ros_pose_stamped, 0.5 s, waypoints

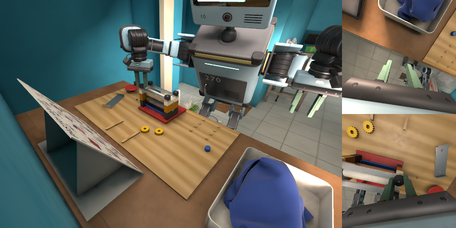R 440 -303 148, 0 0 -100, 30 -95 0, 25. L 399 333 196, 0 0 -100, 2 -100 0, 39. Base. Camera 999 197 470, -72 -42 -55, -52 85 2
right_pose: {position: {x: 0.4396, y: -0.3032, z: 0.1478}, orientation: {x: 0.988, y: 0.151, z: -0.002, w: 0.001}}
right_gripper: {position: 0.0251}
left_pose: {position: {x: 0.3987, y: 0.3330, z: 0.1963}, orientation: {x: -1.000, y: -0.009, z: 0.002, w: 0.001}}
left_gripper: {position: 0.0389}
base: {forward: 0.0000, left: 0.0000, turn_left: 0.000}

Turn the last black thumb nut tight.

right_pose: {position: {x: 0.4402, y: -0.3020, z: 0.1476}, orientation: {x: 0.929, y: -0.369, z: -0.004, w: 0.004}}
right_gripper: {position: 0.0161}
left_pose: {position: {x: 0.3990, y: 0.3335, z: 0.1959}, orientation: {x: -1.000, y: -0.009, z: 0.002, w: 0.001}}
base: {forward: 0.0001, left: 0.0000, turn_left: 0.000}
